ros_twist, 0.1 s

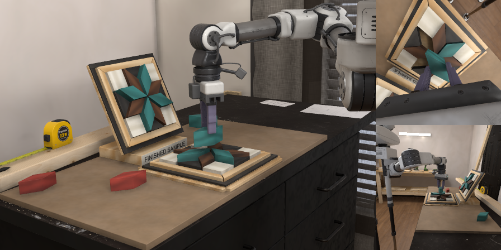R 624 36 124, 0 0 -100, -79 61 0, 37. Base. Camera -95 1076 460, 58 -77 -25, -80 -59 -4

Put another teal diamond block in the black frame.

twist: {linear: {x: -0.042, y: -0.166, z: -0.009}, angular: {x: -0.04, y: 0.03, z: -0.35}}
gripper: {position: 0.029}
cmd_vel: {linear: {x: 0.000, y: 0.000}, angular: {z: 0.00}}
